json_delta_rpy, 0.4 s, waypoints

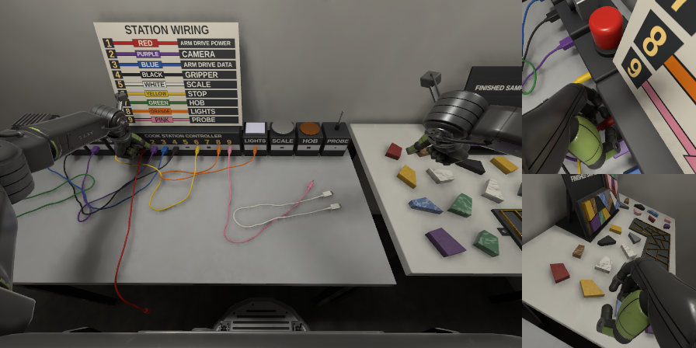R 483 -419 1025, 34 4 -94, 9 -100 0, 11, tips 17 28 106, 18 65 108, 7 43 74, -10 40 66, -22 39 59. L 647 431 864, 29 -41 -86, -10 -91 40, 6, tips 18 -33 106, 18 -64 107, 7 -45 63, -10 -43 56, -22 -42 51. Base. Head 0 51. Camera 99 0 1415, 62 0 -78, 0 -100 0

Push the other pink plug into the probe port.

{"right": {"position": {"x": 0.1, "y": 0.0, "z": -0.2}, "rotation": {"roll": -0.1, "pitch": 0.0, "yaw": 0.0}, "thumb": {"thumb_x": 0.1, "thumb_y": 0.8, "thumb_z": -0.3}, "index": {"index_x": 0.8, "index_y": -0.2, "index_z": 0.0}, "middle": {"middle_x": 0.0, "middle_y": 0.2, "middle_z": -0.2}, "ring": {"ring_x": -0.1, "ring_y": -0.1, "ring_z": -0.5}, "little": {"little_x": 0.7, "little_y": 0.0, "little_z": -0.7}}, "left": {"position": {"x": -3.3, "y": -0.5, "z": 6.4}, "rotation": {"roll": 0.1, "pitch": 0.1, "yaw": 0.0}, "grip": 0.12, "thumb": {"thumb_x": 0.0, "thumb_y": 4.8, "thumb_z": 0.6}, "index": {"index_x": -1.0, "index_y": -2.3, "index_z": 0.3}, "middle": {"middle_x": -1.0, "middle_y": 1.0, "middle_z": 10.3}, "ring": {"ring_x": 0.1, "ring_y": 2.2, "ring_z": 6.4}, "little": {"little_x": 0.9, "little_y": 2.0, "little_z": 5.7}}}
